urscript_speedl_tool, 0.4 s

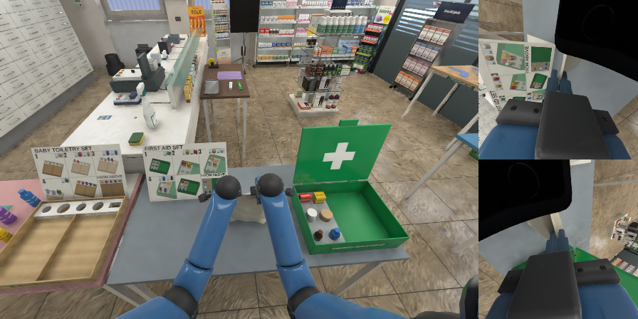R 83 635 480, -4 85 52, -7 -52 85, 4. L -43 635 471, -4 85 52, 7 52 -85, 6. Base. Camera 1649, 0 68 73, 100 0 0

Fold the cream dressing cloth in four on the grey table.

speedl(in_tool([-0.016, -0.169, 0.044, 0.28, 0.01, -0.02]), a=5) # right
rq_move(240) # right
speedl(in_tool([0.015, 0.169, 0.043, -0.27, 0.01, 0.01]), a=5) # left
rq_move(239) # left
set_base([0.000, 0.000, 0.000])
